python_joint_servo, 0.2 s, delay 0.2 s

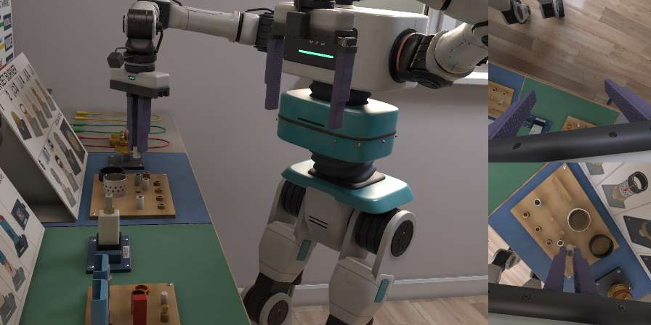R joints 98 40 -96 96 -85 88 41, 489 -192 961, 1 0 -100, 25 -97 0, 14. L joints 117 45 -92 97 112 -104 55, 439 221 1125, 0 0 -100, 0 100 0, 128. Torso joints 370. Base. Camera 1123 788 1323, -67 -68 -32, -73 68 8
right.servo_j([1.707, 0.704, -1.677, 1.668, -1.475, 1.534, 0.709])
right.gripper.move(0.014)
left.servo_j([2.050, 0.784, -1.607, 1.696, 1.954, -1.823, 0.957])
left.gripper.move(0.128)
torso.move(0.370)
base.move(0.000, 0.000, 0.000)

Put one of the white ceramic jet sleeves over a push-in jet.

right.servo_j([1.786, 0.993, -1.691, 1.855, -1.440, 1.597, 0.607])
right.gripper.move(0.000)
left.servo_j([2.051, 0.783, -1.607, 1.696, 1.954, -1.824, 0.958])
